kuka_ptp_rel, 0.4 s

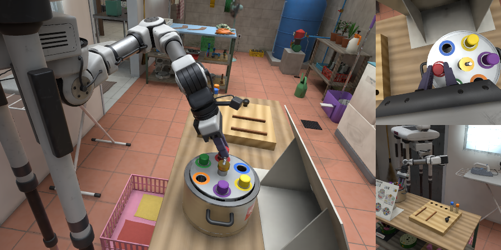R joints -9 104 86 137 106 72 -73, 454 -379 170, 24 -43 -87, -87 -49 0, 26. Torso joints 637. Base. Camera -50 -595 570, 70 48 -52, 60 -80 7

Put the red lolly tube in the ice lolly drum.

PTP_REL {A1 0.32, A2 -0.64, A3 1.58, A4 0.22, A5 1.76, A6 -0.40, A7 -0.69}
GRIP(39.6)
